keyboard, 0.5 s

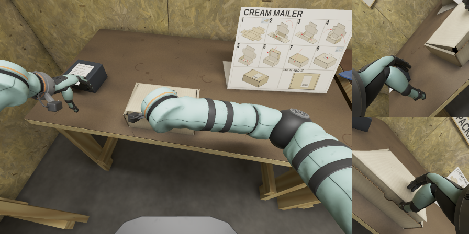R -19 427 318, 2 99 13, 14 -13 98, 41, tips 13 13 104, 18 66 105, 3 68 105. L -289 390 340, 3 99 10, -26 11 -96, 70, tips 13 2 105, 18 -81 105, 3 -80 105. Base. Head 0 45. Camera 1309, 0 82 57, 100 0 0

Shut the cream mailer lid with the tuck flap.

R> a1 f14 s2 k6 j1 z8 thumb 0 -8 0 index 0 7 1 middle 0 4 0
